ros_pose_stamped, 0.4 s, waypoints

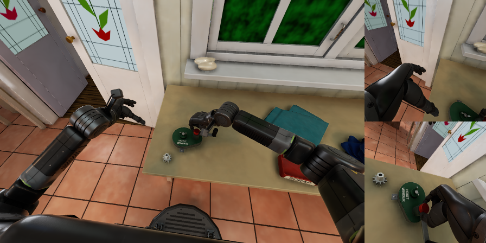R 479 -10 90, 0 0 -100, 58 82 0, 11, tips 11 30 123, 16 67 125, 6 45 63, -10 43 56, -22 42 51. L 453 244 225, 39 -51 -77, -79 -61 0, 96, tips 15 12 123, 24 -105 124, 6 -106 125, -10 -40 66, -21 -39 60. Base. Head 7 51. Camera 73 10 679, 61 8 -79, 12 -99 0
right_pose: {position: {x: 0.4794, y: -0.0102, z: 0.0897}, orientation: {x: -0.303, y: -0.953, z: -0.001, w: 0.003}}
right_gripper: {position: 0.0109}
right_thumb: {thumb_x: 0.0110, thumb_y: 0.0299, thumb_z: 0.1232}
right_index: {index_x: 0.0161, index_y: 0.0668, index_z: 0.1249}
right_middle: {middle_x: 0.0063, middle_y: 0.0448, middle_z: 0.0627}
right_ring: {ring_x: -0.0100, ring_y: 0.0432, ring_z: 0.0557}
right_little: {little_x: -0.0219, little_y: 0.0415, little_z: 0.0510}
left_pose: {position: {x: 0.4529, y: 0.2441, z: 0.2249}, orientation: {x: 0.844, y: -0.413, z: 0.307, w: 0.150}}
left_gripper: {position: 0.0960}
left_thumb: {thumb_x: 0.0151, thumb_y: 0.0123, thumb_z: 0.1230}
left_index: {index_x: 0.0239, index_y: -0.1054, index_z: 0.1243}
left_middle: {middle_x: 0.0059, middle_y: -0.1062, middle_z: 0.1253}
left_ring: {ring_x: -0.0100, ring_y: -0.0397, ring_z: 0.0665}
left_little: {little_x: -0.0211, little_y: -0.0386, little_z: 0.0599}
base: {forward: 0.0000, left: 0.0000, turn_left: 0.000}
head: {pan: 0.121, tilt: 0.889}

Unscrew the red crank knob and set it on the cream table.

right_pose: {position: {x: 0.4817, y: -0.0104, z: 0.0901}, orientation: {x: -0.305, y: -0.952, z: 0.000, w: 0.003}}
right_gripper: {position: 0.0000}
right_thumb: {thumb_x: 0.0116, thumb_y: 0.0291, thumb_z: 0.1235}
right_index: {index_x: 0.0163, index_y: 0.0680, index_z: 0.1251}
right_middle: {middle_x: 0.0063, middle_y: 0.0444, middle_z: 0.0629}
right_ring: {ring_x: -0.0104, ring_y: 0.0426, ring_z: 0.0558}
right_little: {little_x: -0.0213, little_y: 0.0409, little_z: 0.0511}
left_pose: {position: {x: 0.4532, y: 0.2438, z: 0.2247}, orientation: {x: 0.844, y: -0.414, z: 0.307, w: 0.149}}
left_thumb: {thumb_x: 0.0151, thumb_y: 0.0120, thumb_z: 0.1231}
left_index: {index_x: 0.0231, index_y: -0.1057, index_z: 0.1242}
left_ring: {ring_x: -0.0102, ring_y: -0.0398, ring_z: 0.0665}
left_little: {little_x: -0.0217, little_y: -0.0388, little_z: 0.0604}
base: {forward: 0.0000, left: 0.0001, turn_left: 0.000}
head: {pan: 0.119, tilt: 0.889}
